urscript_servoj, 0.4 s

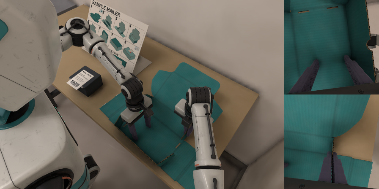R joints 70 35 -66 91 70 -97 43, 525 -185 66, 9 1 -100, 13 -99 0, 3. L joints 92 12 -108 99 88 -63 6, 397 -44 17, 3 -18 -98, -99 -14 0, 72. Torso joints 310. Base. Camera 144 -365 790, 39 49 -78, 78 -62 0
servoj([1.2141, 0.6158, -1.1571, 1.5888, 1.2182, -1.7001, 0.7446]) # right
rq_move(249) # right
servoj([1.6092, 0.2092, -1.8779, 1.7347, 1.5418, -1.0920, 0.1028]) # left
rq_move(111) # left
set_torso([0.310])
set_base([0.000, 0.000, 0.0000])

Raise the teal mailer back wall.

servoj([1.1237, 0.7873, -1.1738, 1.9192, 1.1158, -1.5814, 0.8885]) # right
servoj([1.5872, 0.2033, -1.8969, 1.7210, 1.5173, -1.0725, 0.1216]) # left
set_torso([0.309])
set_base([0.000, 0.000, 0.0002])
